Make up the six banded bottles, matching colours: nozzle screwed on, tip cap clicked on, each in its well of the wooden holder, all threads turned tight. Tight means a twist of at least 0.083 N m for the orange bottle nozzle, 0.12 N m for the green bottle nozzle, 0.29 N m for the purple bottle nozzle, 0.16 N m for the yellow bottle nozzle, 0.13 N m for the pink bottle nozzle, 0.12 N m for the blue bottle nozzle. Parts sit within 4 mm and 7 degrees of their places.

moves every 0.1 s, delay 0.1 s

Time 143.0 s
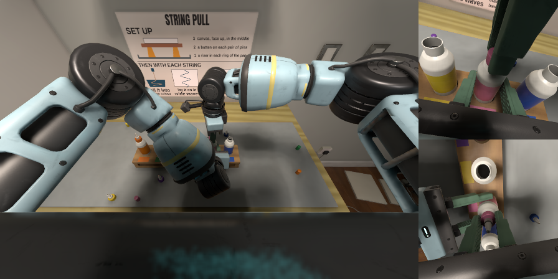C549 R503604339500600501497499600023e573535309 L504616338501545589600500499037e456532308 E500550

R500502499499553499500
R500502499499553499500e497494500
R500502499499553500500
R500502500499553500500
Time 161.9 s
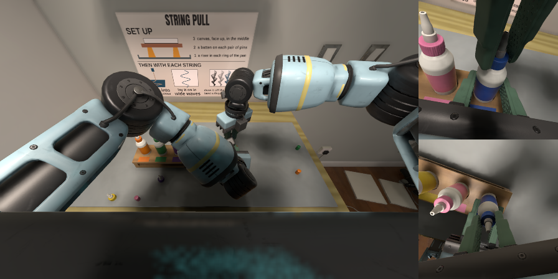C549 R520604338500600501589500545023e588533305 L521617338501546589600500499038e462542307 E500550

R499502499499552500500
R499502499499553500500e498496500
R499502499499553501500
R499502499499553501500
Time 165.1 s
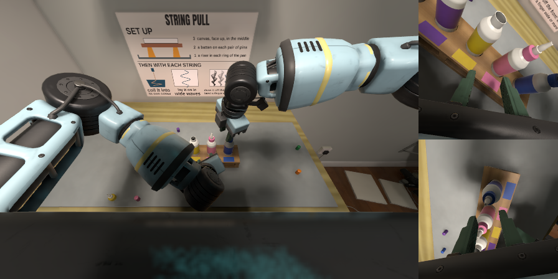C549 R514595335494597522546522414035e588523302 L494615322501566575583458536039e434545311 E500550

R480501492522471496500 L443506491485473475495
R480503492523472493500 L443506489484471476500
R481507491523473491500 L443506487484469478500
R481512492523475490500e474499506 L444505484484468480500
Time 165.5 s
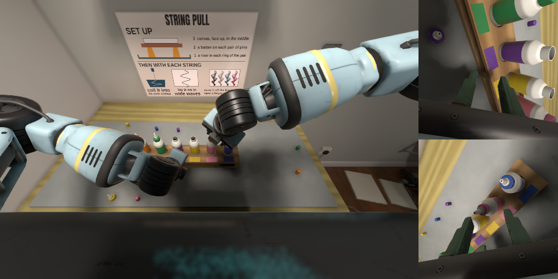C549 R505595332487586549579539452050e584519302 L469618318501582557541448575034e399550303 E500550

R481516492523477489500e468503508 L445505482485468482500
R482518492523478487500e463510509 L445505481485467485500
R482521492523480486500e465525511 L445506478484466487500
R483521493523482486500e467537510 L447504476484465488500
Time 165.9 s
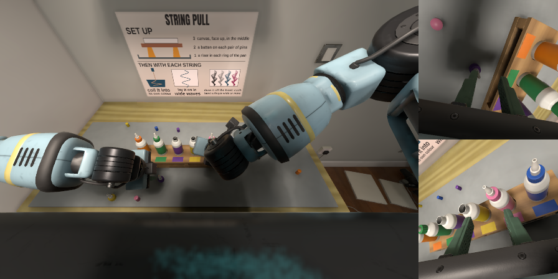C549 R497602328481569570595530496050e571520306 L445620311500593536487464593034e372551282 E500550

R484521493522485486500e467537508 L448504475485464490500
R487520493519488487500 L448504473485464493500
R489515494514492490500 L453503474486467495500
R493508496510495493500 L461503477488472497500
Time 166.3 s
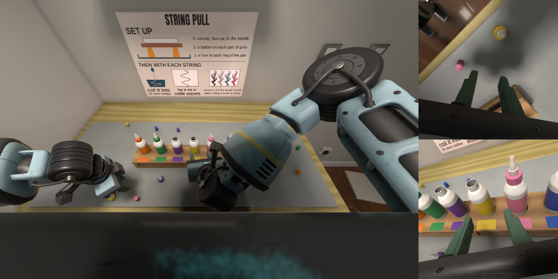C549 R490611325477550583597507523050e556534309 L422622300500599513436490577034e357549257 E500550

R497505498506497496500 L471503482490478498500
L481501488493485500500
L489500494496492500500
hold
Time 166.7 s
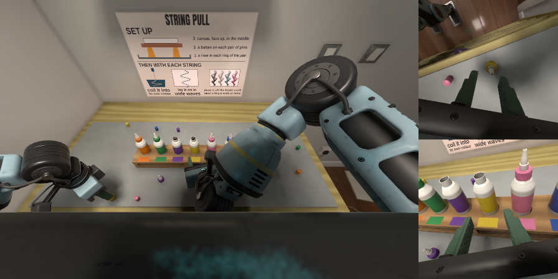C549 R489613324476545586596500527050e550537309 L411622293500600501417500556034e353548244 E500550

L499501500
L500501500500500501500
hold
hold
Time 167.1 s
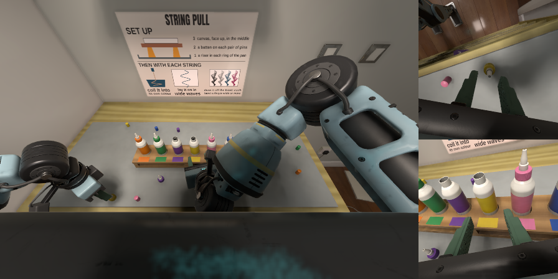C549 R489613324476545586596500526050e550537309 L410623293500600500416500554034e353548243 E500550

R498502506e505505501 L499506501
R495504514e510511502 L499513502500499500500
R493505521e509510502 L499519503
R492506525e504505501 L499522502
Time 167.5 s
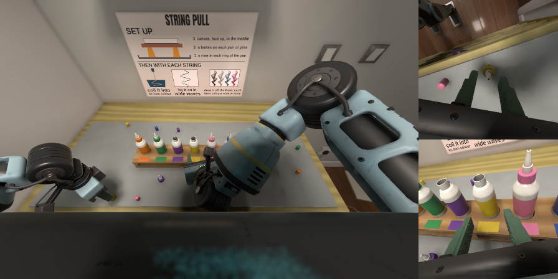C549 R488614329476545586596500526050e552539309 L410626294500600500416500554034e353549244 E500550

R492506526e501502500 L499520500
R493505523 L500516500
R495504516 L500510500
R498503509499500500496 L500505500500500500496
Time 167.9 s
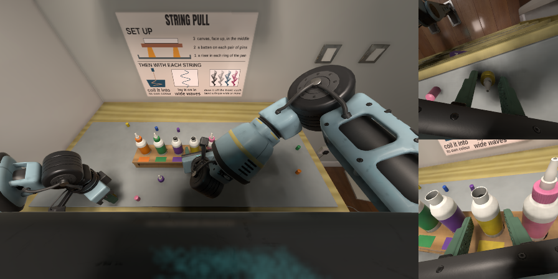C549 R485616339476545586596500526050e553541310 L410635294500600500416500554034e354551247 E500550

R499501504
R500500501500500500496 L500500500500500500496
R500500500
R500500500500500500496 L500500500500500500496
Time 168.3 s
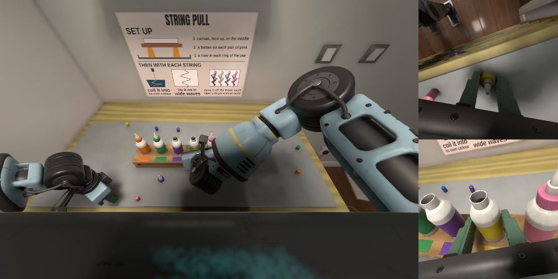C549 R484617341476546586596500526042e553542310 L410635294500600500416500554027e354551247 E500550

hold
R500500500500500500496 L500500500500500500496
hold
R499500500500500500496 L500499500500500500496
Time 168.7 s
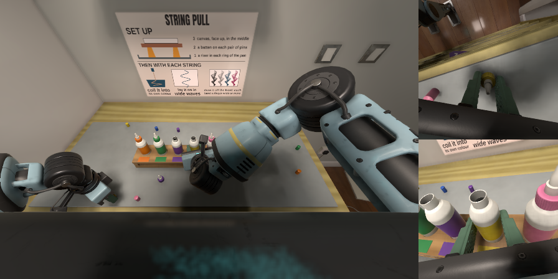C549 R484617341477546586597500526038e553542310 L410635294500600500416500554023e354551247 E500550

R499500500500500500505 L503494502500498500505
L507488504500494500500
L516483509500487500500
L526480515500480500500
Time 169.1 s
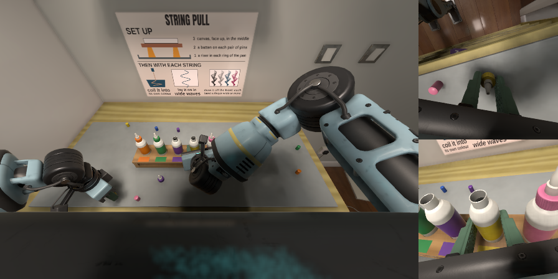C549 R484617341477546586597500526038e553542310 L412632295500600500412500548023e354551248 E500550

L535477521500473500500e514497541
L540476524500468500500
L543475526500466500500
L544475526500465499500
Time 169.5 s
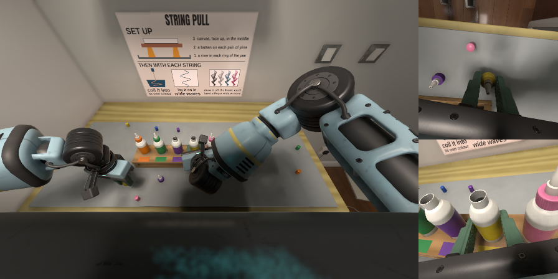C549 R484617341477546586597500526038e553542310 L428621304500600500400499508023e360550264 E500550

L543475526500465499500
L543474526500465500500e534491544
L544475526500465500500e536488541
L544475526500466500500
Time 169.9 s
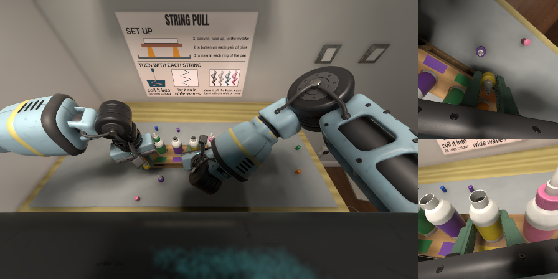C549 R484617341477546586597500526038e553542310 L447610315500600500410500457023e373548283 E500550

L543475526500465500500
L544477526500464500500
L545481527501464499500
L545486527501464499500
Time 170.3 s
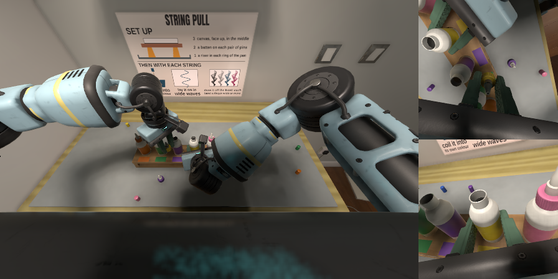C549 R484617341477546586597500526038e553542310 L467600326500600499443499418023e390543298 E500550

L540490525501468500500
L533493520500474500500
L523496514500481499500
L514498508501488499500
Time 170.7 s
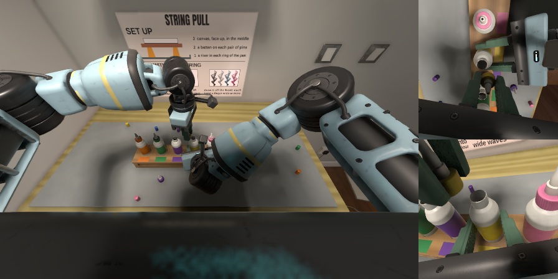C549 R484617341477546586597500526038e553542310 L483596335500600499484499401023e408541307 E500550

L506499504
L501499501500499500500e503495501
L499500500
L499500500500500500500
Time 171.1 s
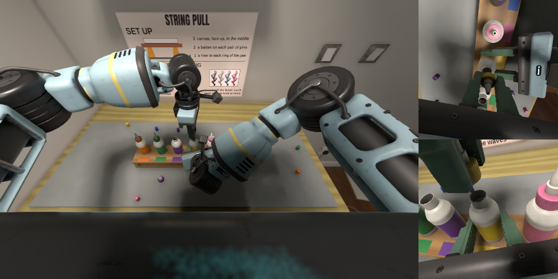C549 R484617341477546586597500526038e553542310 L486595336500600500491500400023e412540308 E500550

L500501500
L500506501
L500511502
L500512502
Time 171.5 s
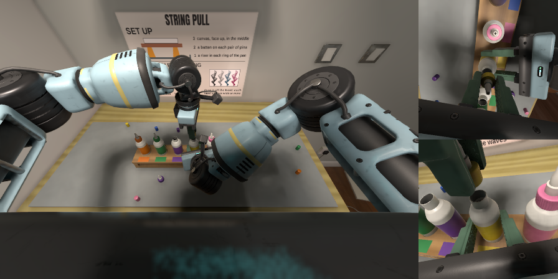C549 R484617341477546586597500526038e553542310 L486597337500600500491500400023e412540308 E500550

L500511500
L500509499
L499507500
hold
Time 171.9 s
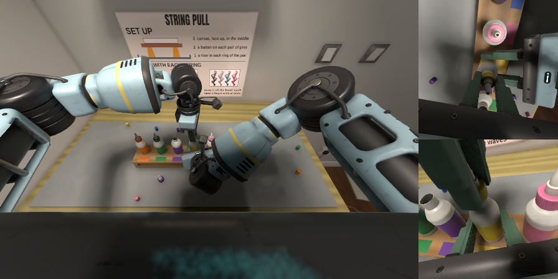C549 R484617341477546586597500526038e553542310 L486601337500600500491500400023e413543308 E500550

hold
L499500500
L499498501
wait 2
L500502500
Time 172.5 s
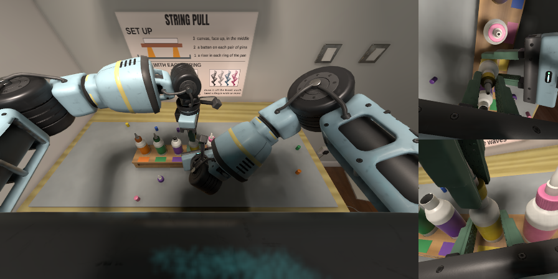C549 R484617341477546586597500526038e553542310 L486601337500600500491500400023e413543308 E500550

L500504500
hold
L500503500
hold
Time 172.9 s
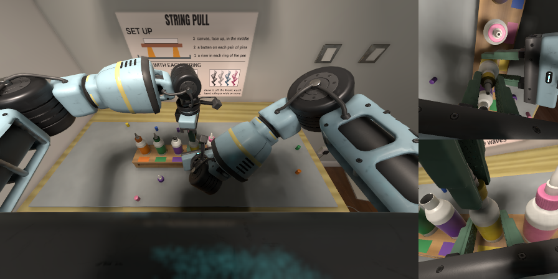C549 R484617341477546586597500526038e553542310 L486601337500600500491500400023e413543308 E500550

hold
L500500499
L500498499
L500497499
hold
L500502500
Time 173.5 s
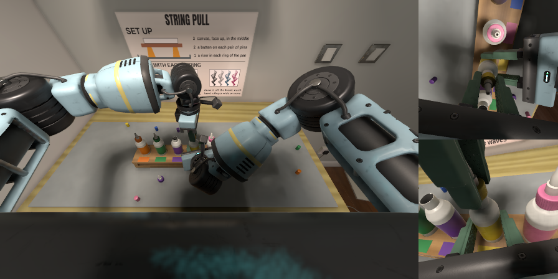C549 R484617341477546586597500526038e553542310 L486601337500600500491500400023e413543308 E500550

L500504500
L499503500
L498501501
hold
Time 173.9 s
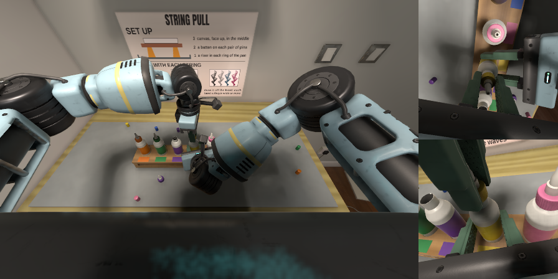C549 R484617341477546586597500526038e553542310 L486601337500600500491500400023e413543308 E500550

L500501502
L501501501
L502501500
L502500498
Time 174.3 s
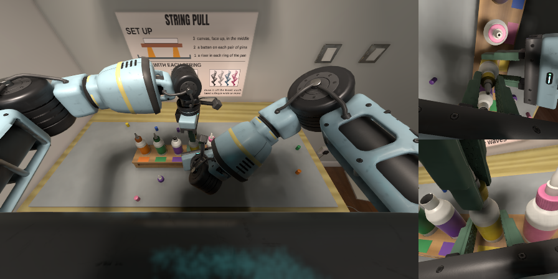C549 R484617341477546586597500526038e553541310 L486602337500600500491500400023e413543308 E500550

L501500497
L499500497
R499500500 L498500498
L498500500
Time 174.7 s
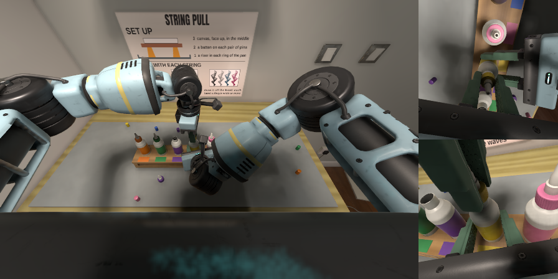C549 R484617340477545586597500526038e553542310 L486602336500600500491500400023e413543308 E500550

L498500501
L499501501
L500501500
L501501500
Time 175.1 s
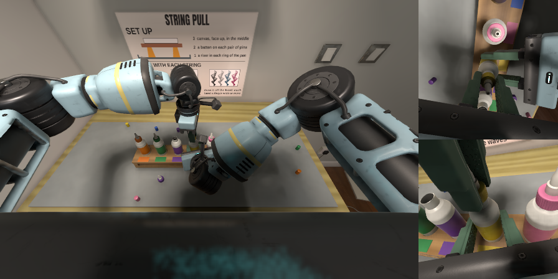C549 R484617341477546586597499526038e553541310 L486602337501600500491500400023e412543308 E500550

hold
hold
hold
L500502500
L500504500500504500500
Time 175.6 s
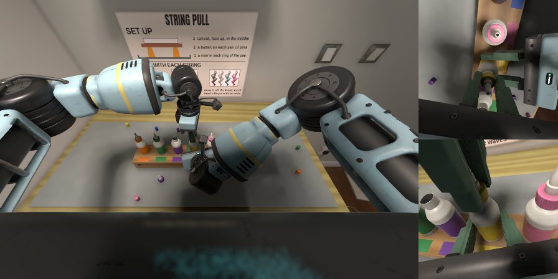C549 R484617341477546586597500526038e553542310 L486602337500600500491500400023e413543308 E500550

L499504500500522500500
L499502500500542500500
L499501500500552500500
L499501500500555500500
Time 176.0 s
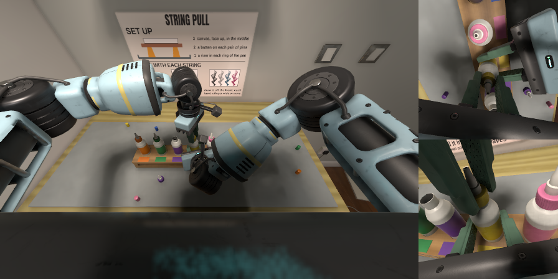C549 R484617341477546586597500526038e553542310 L486603337500600500451500413023e413544308 E500550

L499501500501554500500
L499501500501554500500
L499501500501554501500e500497500
L499501500501554501500
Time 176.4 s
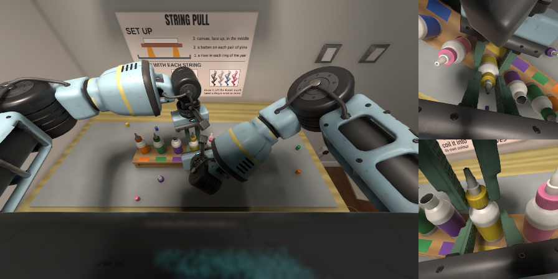C549 R484617341477546586597499526038e553542310 L486603336500600500403500476023e412545308 E500550

L499501500500554500500
L499501500500554500500
L499501501500554501500
L500501501500554501500
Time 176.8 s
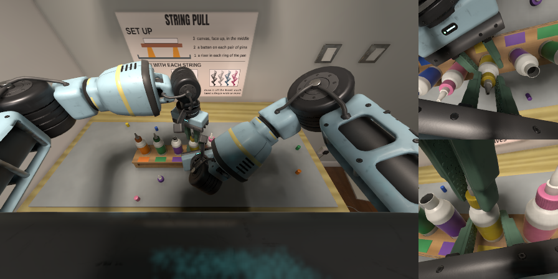C549 R484617341477546586597500526038e553542310 L485603336500600500415500553023e412544308 E500550

L500501501500554500500
L499501501501555500500
L499501501501555500500e500497500
L500501501501554500500
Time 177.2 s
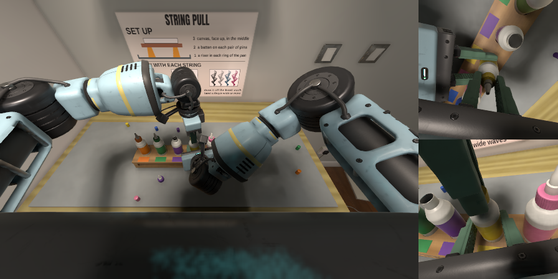C549 R484617341477546586597500526038e553542310 L485603337500600500481501598023e412545308 E500550

L500501501501554501500
L500501501501554501500
L500501501500554500500
L500501501500554500500
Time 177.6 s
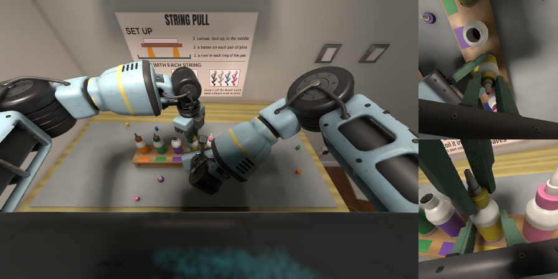C549 R484617341477546586597499526038e553542310 L485603337500600500558500581023e413544308 E500550

L501501500500554500500
L501501500500554500500
L501501500500554500500e500498500
L500501500500554499500
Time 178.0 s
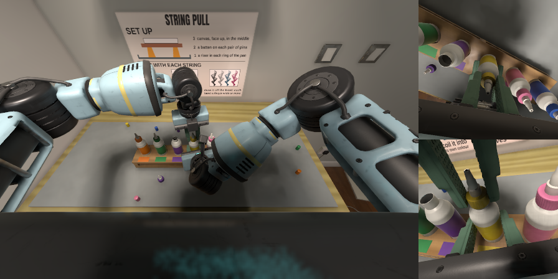C549 R484617341477546586597499526038e553542310 L486603337499600500599501515023e413545308 E500550

L500501500500555499500
L501501500500555500500
L501501500500554500500
L500501500500550500500
